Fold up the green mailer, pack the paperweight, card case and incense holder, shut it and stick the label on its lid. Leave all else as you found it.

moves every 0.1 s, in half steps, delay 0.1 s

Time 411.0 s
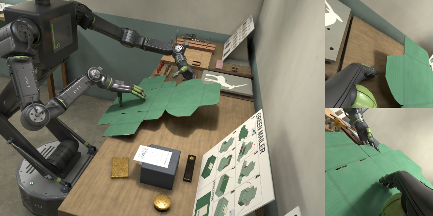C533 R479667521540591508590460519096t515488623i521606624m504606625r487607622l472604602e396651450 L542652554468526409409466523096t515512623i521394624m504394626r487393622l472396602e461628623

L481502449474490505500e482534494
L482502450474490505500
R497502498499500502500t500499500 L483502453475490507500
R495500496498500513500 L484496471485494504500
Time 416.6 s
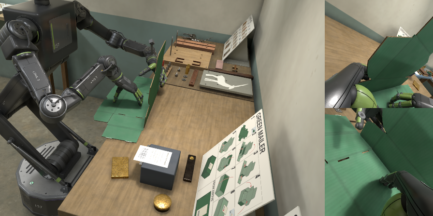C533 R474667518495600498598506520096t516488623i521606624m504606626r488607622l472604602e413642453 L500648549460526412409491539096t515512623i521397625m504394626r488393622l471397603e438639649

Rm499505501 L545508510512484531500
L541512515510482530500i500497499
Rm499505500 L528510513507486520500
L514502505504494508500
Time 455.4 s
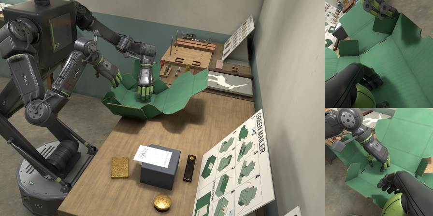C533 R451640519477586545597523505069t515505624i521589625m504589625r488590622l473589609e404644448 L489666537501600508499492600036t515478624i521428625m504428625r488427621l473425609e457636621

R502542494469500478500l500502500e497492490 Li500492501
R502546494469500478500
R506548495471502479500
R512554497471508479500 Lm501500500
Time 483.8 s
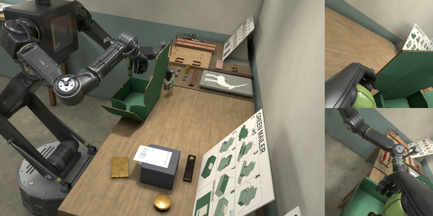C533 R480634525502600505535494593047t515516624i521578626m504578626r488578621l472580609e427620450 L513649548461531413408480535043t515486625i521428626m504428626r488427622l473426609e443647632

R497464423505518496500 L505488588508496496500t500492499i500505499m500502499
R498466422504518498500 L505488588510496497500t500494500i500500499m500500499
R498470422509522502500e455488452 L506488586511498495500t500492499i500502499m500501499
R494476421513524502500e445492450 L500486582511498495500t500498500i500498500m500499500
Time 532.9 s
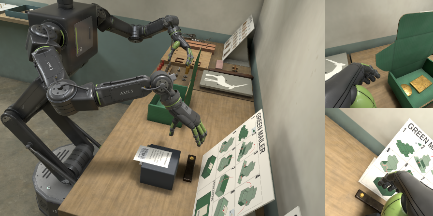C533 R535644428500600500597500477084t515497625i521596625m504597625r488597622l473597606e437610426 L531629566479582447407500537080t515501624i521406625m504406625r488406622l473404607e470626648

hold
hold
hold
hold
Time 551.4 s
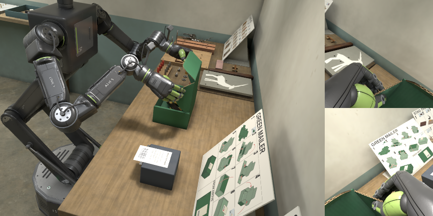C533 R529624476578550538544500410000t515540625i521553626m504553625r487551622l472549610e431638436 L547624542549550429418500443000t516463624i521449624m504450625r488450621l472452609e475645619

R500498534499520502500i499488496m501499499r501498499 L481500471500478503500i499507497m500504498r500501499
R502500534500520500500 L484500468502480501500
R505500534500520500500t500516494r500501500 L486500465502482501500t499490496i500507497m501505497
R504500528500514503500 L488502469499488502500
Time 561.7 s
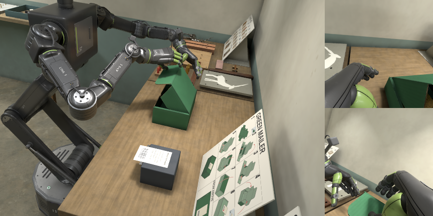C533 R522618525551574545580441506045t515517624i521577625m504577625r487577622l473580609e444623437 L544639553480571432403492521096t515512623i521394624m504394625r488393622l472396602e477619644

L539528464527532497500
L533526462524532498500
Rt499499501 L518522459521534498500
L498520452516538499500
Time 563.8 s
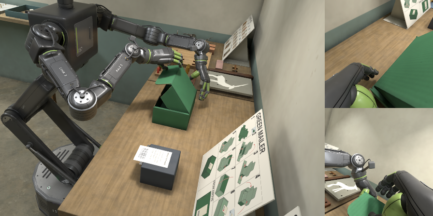C533 R522618524551574545580441506045t515517624i521577625m504577625r487577622l473580609e444623437 L550651534452586482430475567096t515512623i521394624m504394625r488393622l472396602e496613604

R494524491 L476494502510502510500
R496530492499502502500 L484496501
R501532496
R504532498 L497496500502500501500
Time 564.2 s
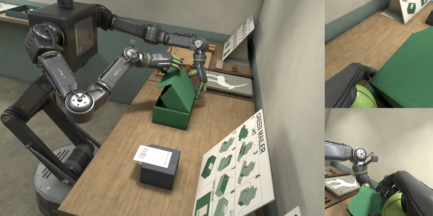C533 R522624523551574544581441505046t516516625i521577625m504577625r487577622l473580609e442626436 L547651534448584486432469567096t515512623i520394624m504394625r488393622l472396602e496612604

R507536498t498499500 Li501501500
R511536495t497501500m499499501
R514538495t498505499i500497500r500495500l500495500
R512534497t499511499i500494500m500499500e495512504
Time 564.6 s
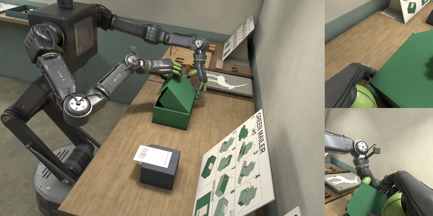C533 R524631522551574544581442505048t517514625i521578626m504577626r488576622l473578609e439630437 L547651534448584486432468566096t515513623i521395624m504394625r488393622l472396602e496611603

R508534499t499511498i500494499e493512502 Li501500500
R503534500i500494499m500498499l500498500e491518506
R498536499l500498500e488522506
R494538501500502500500t499506500e486522505
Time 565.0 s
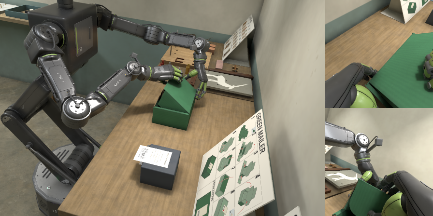C533 R524637522551574544581441505043t517518624i522576625m504576625r488574622l473574609e438632437 L547651534448584486432468566096t515513623i521395624m504394625r488393622l472396602e496611603

R492534501499502502500t498504500i499497500 Li501500500
R486522499494506515500t498503500i499499501m500500501r500499500
R480510497489512529500i500501500
R478504499485514534500t499503500i500501500r500499499 Li501500500
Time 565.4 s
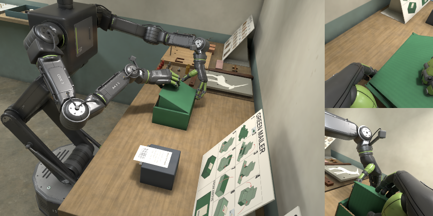C533 R522642522547578540585447504045t516516625i521575626m504578626r488577622l473573609e437635438 L547651534448584486432468566096t515513623i521394624m504394625r488393622l472396602e496611603

R480504503485514534500t499502500i500499500m500499500r500498499
R482504507485512534500m500499499r500499499
R485504511485512534500t499498500i500502500m500498499r500501500l500506500 L498496503498500499500
R487506511485512534500 L505486514496492499500
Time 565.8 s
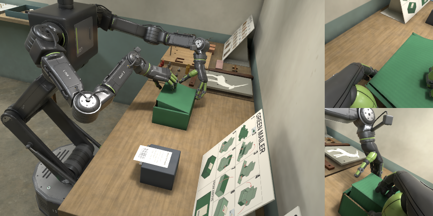C533 R517644522527593525596473498044t515518625i521575626m504579625r488578622l473575609e448627444 L547651534448584486432469566096t515513623i521395624m504394625r488393622l472396602e496612604

R489510512485510534500l500505500 L513474522494484498500e499490529
R490514510485508534500m500496500 L517468527492482497500i500498499
R491516508489508532500 L515470526492482497500
R495510504495504521500m500497500r500499500 L508482516496488499500
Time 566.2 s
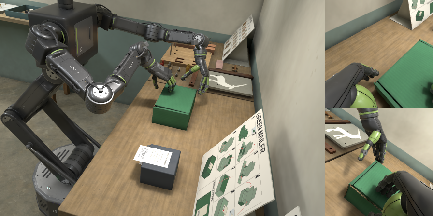C533 R515647524507599515600494494045t515517625i521577625m504577625r488578622l473579609e455624450 L550646539451584477425473560096t515513623i522397625m504394625r488393622l472396602e496610609

R497502500 L502492504
Li500496499
hold
hold
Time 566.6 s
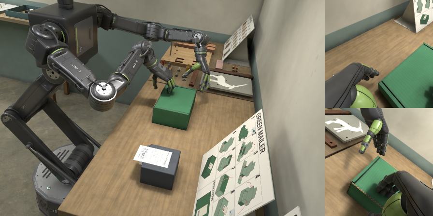C533 R514648524501599514600500492045t515517625i521577625m504576625r488577622l473579609e457623453 L551644540452584474423474558096t515513623i522395624m504394625r488393622l472396602e495610612

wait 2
R498500499
R498504499500502500500m500501500
R498506499
R497506500500500500500
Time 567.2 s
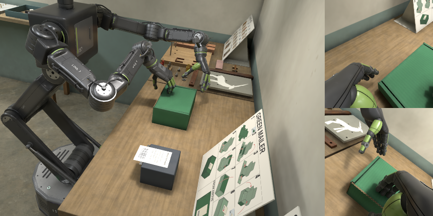C533 R514648524501599514600500492044t515517625i521577625m504575625r488577622l473579609e457623453 L551644540452584474423474558096t515513623i522394624m504394625r488393622l472396602e495610612

R497508500
Rm500502501
R497508500r500501500
Rm500503502
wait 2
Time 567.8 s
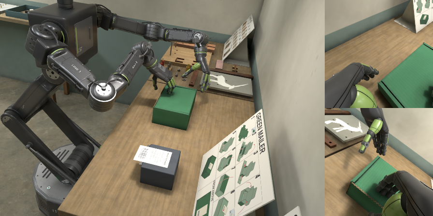C533 R515649524502599513600499492044t515517625i521577625m504575624r488577621l473579609e457623453 L551644540452584474423474558096t515513623i522394624m504394625r488393622l472396602e495610611

Rm500504503
hold
R496508499m500505503
hold
Rm500506503
hold
Rm499507503
Rm499507502
hold
R498510499m500507502
Rm500507502
Rm500508503
hold
hold
Rm499509503
hold
hold
Rm500510503
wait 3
Rm500511503
hold
hold
R492476491499500502500t500506500i500495500m500499502r500495500l500495500 L490466530494488495500t500487501i499512501m500509500r500508500l500506503
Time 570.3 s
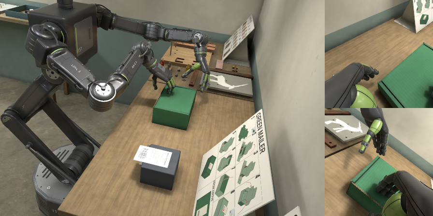C533 R514648524502599514600499492044t515517625i521577625m504576625r488578621l473579609e457623453 L551644540452584474423474558096t515513623i522394624m504394625r488393622l472396602e495610611

R484446478498502499500m500497501 L481434560487476491500t500483501i499515501m500512500r500512500l500509505
R479448450498506493500i500495500m500492499r500495500l500495500 L466430574485472487500t500485501i500513500m500512500r500511500
R476474418493510490500t500504499m500496498r500497500 L450442572483474483500t500487500i500511500m500512500r500511500l501506503
R476488401491512488500t501510498i500495499m500496498e449490431 L436458570481474479500t500494500i500512500m500512500r500512500l501509503
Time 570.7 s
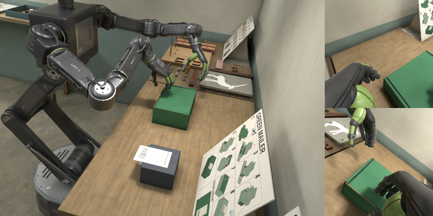C533 R511640516505599511599496489035t515522625i521571625m504573626r488572621l472574609e453620445 L546633552465584459412485546072t515495624i521410625m504407625r488406622l472404607e486611636

R477492399492512487500t500501500i500499500m500498500e442488430 L431474564481478479500t500495500i500505500m500512500r500512500l500511502
R478492402492512487500t500497500 L453488537488488489500t500496500i500504500m500505500r500505500l500507501
R478492402491512488500 L482496511t500496500m500504500r500504500l500505500
R479492400489512487500t500498500 L498498496499500502500t500498500m500501500
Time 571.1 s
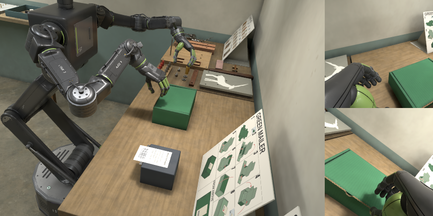C533 R506639494516599504597485480031t515524624i521570625m504570626r488571621l472573609e439618430 L535629563481582446406500534054t515488624i521419625m504419625r488418622l473415609e473611652

R479494400489512487500 Lt500490499i500506499m500504499
R478492402491512488500e418478450 L498498499t500497500i500502500m500501500
R474492404492512487500e411472452 Lt500501500i500499500
R467494406492510484500e400472457
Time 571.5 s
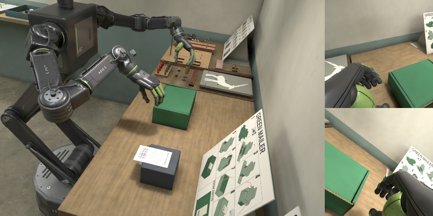C533 R503637474524597496593476474032t515523624i521570625m504570626r488571621l472573609e426615421 L536629562480582446406500534044t515482624i521424625m504422625r488420622l473418609e473611652

R461500407491508481500e388466463
R456504411493506480500
R451506412493504480500
R451504412493504480500
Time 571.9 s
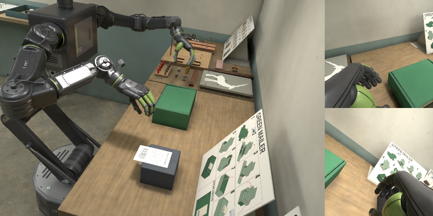C533 R496637454536592488587462470032t515523624i521570625m504570626r488571621l472573609e401607413 L536629562480582446406500534050t515485624i521421625m504421625r488420622l473418609e473611652

R451504412493504480500
R449506413493504480500
R449506413493504480500
R451506412494504478500
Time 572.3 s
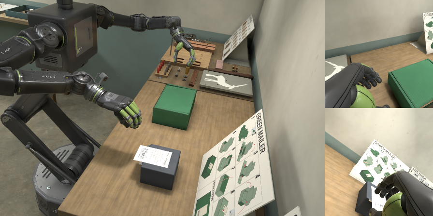C533 R485638434550585481579447471032t515523624i521570625m504570626r488571621l472573609e377590413 L536629562480582446406500534050t515485624i521421625m504421625r488420622l473418609e474611652

R453506419493504480500
R471504452497502488500
R491500486
hold
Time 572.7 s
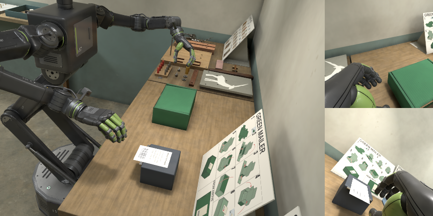C533 R476640417560576477571435472032t515523624i521570625m504570626r488571621l472573609e368580417 L535629562480582446406500534050t515485624i521421625m504421625r488420622l473418609e474611652

hold
hold
R510512500494496488500
R522528501491490476500
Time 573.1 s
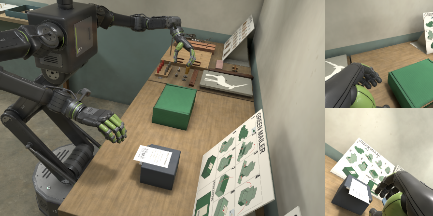C533 R477640417561575476570434472032t515524624i521570625m504570626r488571621l472573609e369581416 L536629562480582446406500534050t515485624i521421625m504421625r488420622l473418609e474611652

R525536503491488471500
R525534503491488471500
R525532503492488474500
R525528503493490480500
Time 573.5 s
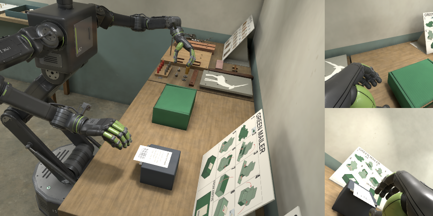C533 R482646417576561478559421482032t515524624i521570625m504570626r488571621l472573609e375590413 L536629562480582446406500534050t515485624i521421625m504421625r488420622l473418609e474611652

R526518499495496489500
R527508497
R528504496
R526504495500500500500
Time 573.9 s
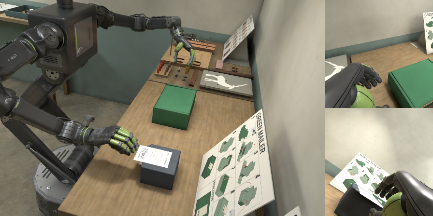C533 R489651417582553479552415487032t515524624i521570625m504570626r488571621l472573609e383599412 L536629562480582446406500534050t515485624i521421625m504421625r488420622l473418609e474611652

R515502496
hold
hold
hold
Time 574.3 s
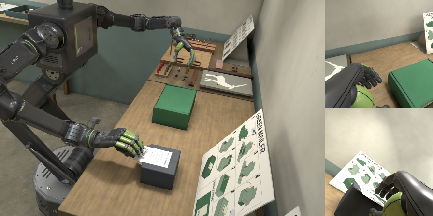C533 R492652416582553479552415487032t515524624i521570625m504570626r488571621l472573609e384600412 L536629562480582446406500534050t515485624i521421625m504421625r488420622l473418609e474611652

Rt500504501i500495500m500494500r500495500l500495500
hold
Rt500504500i500494500m500494499r500495500l500495500
Rt500506500i500495500m500494500r500495500l500495500
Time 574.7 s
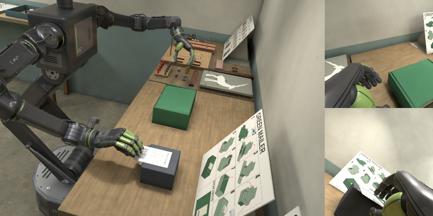C533 R492652416582553479552415487023t515527625i521566625m504565626r488566621l472569609e384600412 L536629562480582446406500534050t515485624i521421625m504421625r488420622l473418609e474611652

Ri500494500m500495500r500495500l500495500
Rt500505500i500494500m500495500r500495500l500495500
Rt500506500i500494500m500494500r500495500l500495500
Rt500505500i500494500m500495500r500495500l500495500
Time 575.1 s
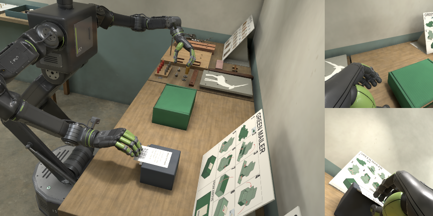C533 R492652416582553479552415487011t515533625i521558626m504559626r488560622l472563609e384600412 L536629562480582446406500534050t515485624i521421625m504421625r488420622l473418609e474611652

Rt500506500i500494500m500494500r500495500l500495500
Rt500506500i500495500m500495500r500495500l500495500
Rt500506499r500495500l500495500
Rt500506498i500496499m500498499r500492500l500492500
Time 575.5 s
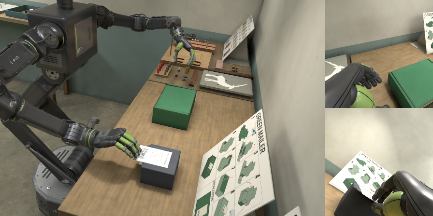C533 R492652416582553479552415487002t515537625i521553626m504553626r488555622l472557609e384600412 L536629562480582446406500534050t515485624i521421625m504421625r488420622l473418609e474611652

Rt501512495i499493497m500496497
Rt502518493i499491496m500494497
Rt502520492i499491496m500495497r501497498
R497492500r501496498
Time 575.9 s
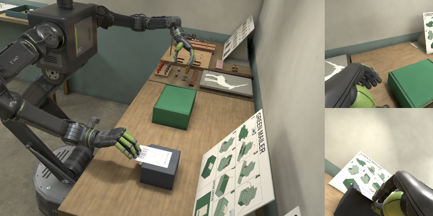C533 R492652416582553479551415488000t515537625i521551625m504552626r487549623l472549609e384600412 L536629562480582446406500534050t515485624i521421625m504421625r488420622l473418609e474611652

R497476500
R497466500m501495498r500497498
R496462502501498498500
R496460502t501516494i499490496
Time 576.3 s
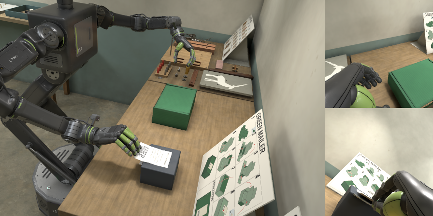C533 R492648416582553479552415488000t515540624i521551625m504552625r488547621l472549609e382598412 L536629562480582446406500534050t515485624i521421625m504421625r488420622l473418609e474611652

R499456502
R500454500
R502448501
R503446500
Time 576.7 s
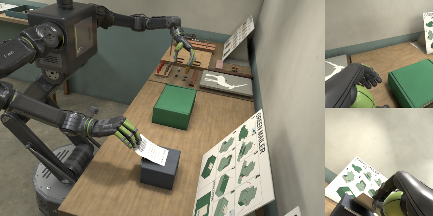C533 R492638416582553480551415488000t515541624i521551626m505552625r488546620l472549609e378592413 L536629562480582446406500534050t515485624i521421625m504421625r488420622l473418609e474611652

R503444500
R502458501
R499478502
R499494502
